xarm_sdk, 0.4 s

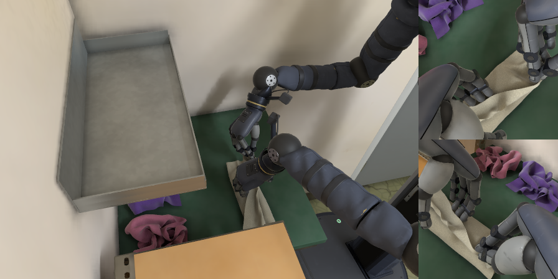R 437 -225 74, -12 39 -91, 96 27 -1, 0, tips 15 44 124, 23 48 125, 7 45 124, -13 47 122, -28 49 109. L 450 -140 64, -38 -8 -92, -88 32 34, 50, tips 15 -15 124, 21 -80 125, 4 -80 125, -12 -81 122, -27 -82 109. Camera 713 286 818, -18 -62 -76, -96 28 -1
right.set_servo_cartesian([437.4, -225.4, 73.7, -179.2, -23.8, 105.3])
right.set_gripper_position(0)
right.move_thumb(14.8, 44.3, 124.0)
right.move_index(22.6, 48.4, 125.1)
right.move_middle(6.7, 44.7, 124.0)
right.move_ring(-12.6, 46.9, 122.0)
right.move_little(-27.7, 48.7, 109.2)
left.set_servo_cartesian([449.8, -140.0, 64.0, 159.8, -11.2, -106.1])
left.set_gripper_position(444)
left.move_thumb(14.8, -14.7, 124.2)
left.move_index(20.7, -79.9, 125.1)
left.move_middle(4.1, -79.8, 125.2)
left.move_ring(-12.5, -80.5, 122.0)
left.move_little(-27.4, -81.9, 109.4)

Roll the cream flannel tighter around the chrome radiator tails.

right.set_servo_cartesian([436.2, -225.1, 72.8, -179.7, -24.0, 105.5])
right.move_thumb(19.3, 77.6, 105.4)
right.move_index(18.3, 29.3, 116.0)
right.move_middle(5.1, 38.4, 120.2)
right.move_ring(-12.6, 47.6, 122.0)
right.move_little(-27.0, 49.2, 109.3)
left.set_servo_cartesian([444.6, -139.6, 66.1, 159.8, -11.2, -105.1])
left.set_gripper_position(445)
left.move_thumb(14.8, -14.9, 124.2)
left.move_index(20.7, -79.6, 125.1)
left.move_middle(4.1, -80.5, 125.2)
left.move_ring(-12.5, -80.3, 121.9)
